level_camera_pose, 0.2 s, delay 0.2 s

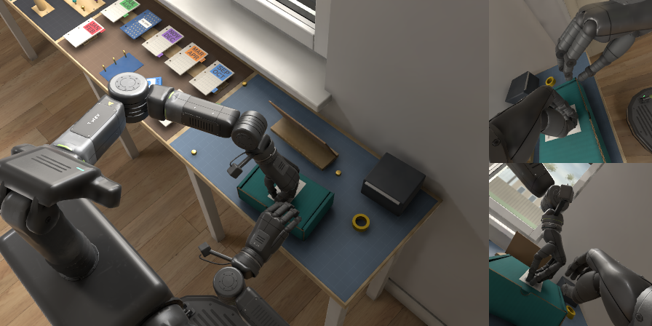R -3 1055 512, 50 59 63, 35 -81 47, 16, tips 15 31 125, 21 62 125, 4 62 125, -13 63 121, -28 65 109. L -16 1108 589, -14 99 -3, -86 -10 49, 0, tips 14 -39 124, 21 -48 125, 4 -48 124, -12 -49 121, -27 -53 109. Base. Camera 2007, -8 84 53, 100 9 0
R499764378550559563535419547016t500500500i500500500m500500500r500500500l500500500 L496777397486599497414490549000t500500500i500500500m500500500r500500500l500500500 B500500500

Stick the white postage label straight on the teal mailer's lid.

R500761376550559563535419547050t500480500i500519501m500518500r500515501l501516500 L490765402491600496411494545043t500526501i502469502m500475502r500475501l500478501
